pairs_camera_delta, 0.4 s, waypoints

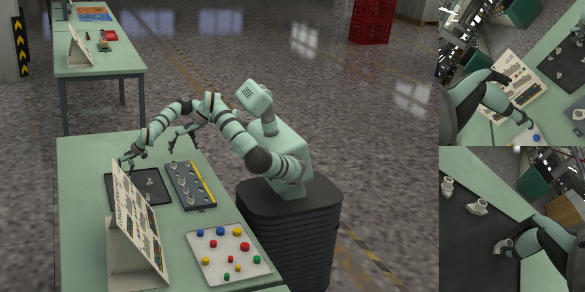R -417 120 2015, -5 90 44, -100 -5 -1, 15, tips 13 23 104, 18 51 105, 3 49 106. L -130 9 1667, -4 90 44, 95 -11 31, 81, tips 13 10 103, 18 -89 104, 3 -90 105. Base. Camera 1056, 4 -89 -44

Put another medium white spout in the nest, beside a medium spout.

R: position x=+0 y=-6 z=-3 grip=-15 thumb thumb_x=+0 thumb_y=+7 thumb_z=-2 index index_x=-1 index_y=-6 index_z=-1 middle middle_x=+0 middle_y=+0 middle_z=-1 | L: position x=+0 y=+0 z=+0 | base forward=+0 left=+0 turn_left=+0.0
